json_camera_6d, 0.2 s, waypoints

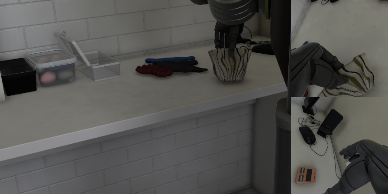R 486 -317 1189, 6 94 33, 33 -33 88, 81, tips 13 -10 103, 18 89 104, 3 90 105, -11 90 102, -24 88 86. L 249 -127 1203, 2 99 10, -13 10 -99, 0, tips 13 -30 105, 19 -42 105, 3 -41 105, -10 -38 103, -24 -40 92. Camera 374, -6 -94 -33
{"right": {"position": [0.486, -0.317, 1.189], "rotation": [-0.941, -0.054, 0.335, 0.334, -0.330, 0.883], "gripper": 0.081, "thumb": [0.013, -0.010, 0.103], "index": [0.018, 0.089, 0.104], "middle": [0.003, 0.090, 0.105], "ring": [-0.011, 0.090, 0.102], "little": [-0.024, 0.088, 0.086]}, "left": {"position": [0.249, -0.127, 1.203], "rotation": [0.991, -0.006, -0.135, -0.133, 0.103, -0.986], "gripper": 0.000, "thumb": [0.013, -0.030, 0.105], "index": [0.019, -0.042, 0.105], "middle": [0.003, -0.041, 0.105], "ring": [-0.010, -0.038, 0.103], "little": [-0.024, -0.040, 0.092]}}

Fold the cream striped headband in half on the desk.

{"right": {"position": [0.486, -0.317, 1.189], "rotation": [-0.941, -0.055, 0.335, 0.334, -0.331, 0.883], "gripper": 0.081, "thumb": [0.013, -0.010, 0.103], "index": [0.018, 0.089, 0.104], "middle": [0.003, 0.090, 0.105], "ring": [-0.011, 0.090, 0.102], "little": [-0.024, 0.088, 0.086]}, "left": {"position": [0.257, -0.113, 1.260], "rotation": [0.991, -0.017, -0.135, -0.136, -0.102, -0.985], "gripper": 0.000, "thumb": [0.014, -0.045, 0.100], "index": [0.017, -0.032, 0.101], "middle": [0.003, -0.038, 0.104], "ring": [-0.010, -0.039, 0.103], "little": [-0.023, -0.040, 0.092]}}
